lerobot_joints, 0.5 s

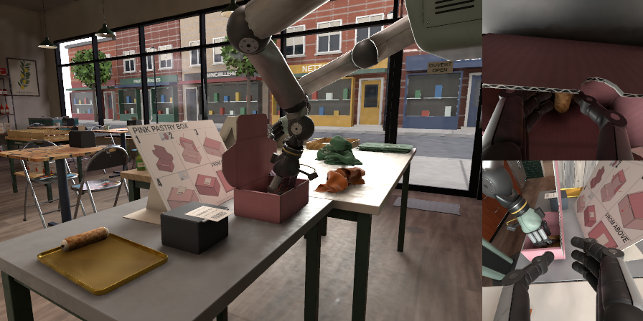R joints 72 17 -101 27 -69 66 89, 612 -105 990, -20 85 -49, 97 22 -1, 27, tips 0 -23 145, 23 22 146, 0 22 146, -23 22 146. L joints 72 11 -117 87 -57 -37 88, 502 54 833, 33 8 -94, -23 97 0, 35, tips 0 27 144, 23 -24 146, 0 -26 146, -23 -22 146. Torso joints 888. Base. Camera -103 805 1115, 70 -70 -17, -71 -71 -1
{"right_j1.pos": 71.8, "right_j2.pos": 17.0, "right_j3.pos": -100.7, "right_j4.pos": 26.7, "right_j5.pos": -68.5, "right_j6.pos": 66.2, "right_j7.pos": 88.9, "right_grip.pos": 21, "right_thumb_x.pos": 0.0, "right_thumb_y.pos": -22.8, "right_thumb_z.pos": 144.6, "right_index_x.pos": 23.0, "right_index_y.pos": 21.7, "right_index_z.pos": 146.2, "right_middle_x.pos": 0.0, "right_middle_y.pos": 21.7, "right_middle_z.pos": 146.2, "right_ring_x.pos": -23.0, "right_ring_y.pos": 21.7, "right_ring_z.pos": 146.2, "left_j1.pos": 71.5, "left_j2.pos": 11.4, "left_j3.pos": -117.3, "left_j4.pos": 87.1, "left_j5.pos": -57.5, "left_j6.pos": -36.7, "left_j7.pos": 88.2, "left_grip.pos": 28, "left_thumb_x.pos": 0.0, "left_thumb_y.pos": 27.3, "left_thumb_z.pos": 144.3, "left_index_x.pos": 23.0, "left_index_y.pos": -24.5, "left_index_z.pos": 146.3, "left_middle_x.pos": 0.0, "left_middle_y.pos": -25.9, "left_middle_z.pos": 146.3, "left_ring_x.pos": -23.0, "left_ring_y.pos": -21.6, "left_ring_z.pos": 146.1, "t1.pos": 887.8, "forward.pos": 0.0, "left.pos": 0.0, "turn_left.pos": 0.0}

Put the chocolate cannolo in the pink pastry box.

{"right_j1.pos": 71.8, "right_j2.pos": 17.0, "right_j3.pos": -100.6, "right_j4.pos": 26.7, "right_j5.pos": -68.6, "right_j6.pos": 66.1, "right_j7.pos": 88.8, "right_grip.pos": 22, "right_thumb_x.pos": 0.0, "right_thumb_y.pos": -23.3, "right_thumb_z.pos": 144.7, "right_index_x.pos": 23.0, "right_index_y.pos": 22.1, "right_index_z.pos": 146.3, "right_middle_x.pos": 0.0, "right_middle_y.pos": 22.1, "right_middle_z.pos": 146.3, "right_ring_x.pos": -23.0, "right_ring_y.pos": 22.1, "right_ring_z.pos": 146.3, "left_j1.pos": 78.9, "left_j2.pos": 14.5, "left_j3.pos": -112.7, "left_j4.pos": 100.6, "left_j5.pos": -70.4, "left_j6.pos": -36.0, "left_j7.pos": 101.9, "left_grip.pos": 28, "left_thumb_x.pos": 0.0, "left_thumb_y.pos": 27.4, "left_thumb_z.pos": 144.3, "left_index_x.pos": 23.0, "left_index_y.pos": -25.5, "left_index_z.pos": 146.3, "left_middle_x.pos": 0.0, "left_middle_y.pos": -24.9, "left_middle_z.pos": 146.3, "left_ring_x.pos": -23.0, "left_ring_y.pos": -25.0, "left_ring_z.pos": 146.1, "t1.pos": 888.1, "forward.pos": 0.0, "left.pos": 0.0, "turn_left.pos": 0.0}
